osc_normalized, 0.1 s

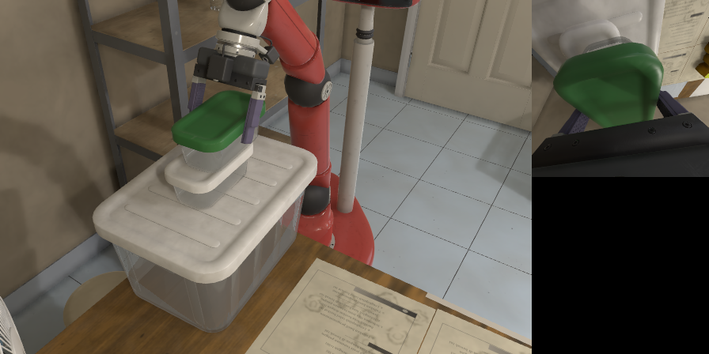R 381 -252 330, 35 -29 -89, 65 76 1, 97. Camera 1093 -298 761, -79 14 -60, 17 98 -1

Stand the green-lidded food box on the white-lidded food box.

[-0.041, -0.044, -0.013, 0.000, 0.000, 0.000, -0.59]
